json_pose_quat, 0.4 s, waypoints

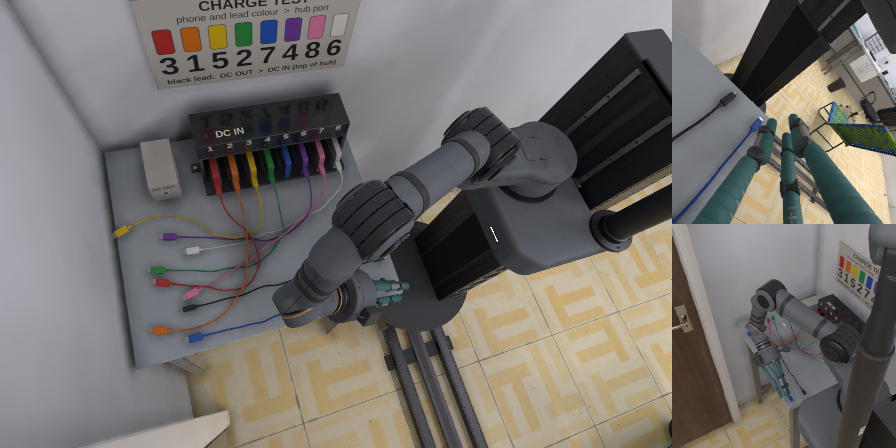R 327 133 60, -82 0 -57, -57 0 82, 23. Base. Camera 678 267 960, -27 -32 -91, -94 30 17
{"arm": {"position": [0.327, 0.133, 0.060], "rotation": [0.325, 0.627, -0.627, -0.327], "gripper": 0.023}, "base": [0.000, 0.000, 0.000]}

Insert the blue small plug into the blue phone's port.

{"arm": {"position": [0.336, 0.107, 0.024], "rotation": [0.326, 0.631, -0.624, -0.325]}, "base": [0.000, 0.000, -0.001]}
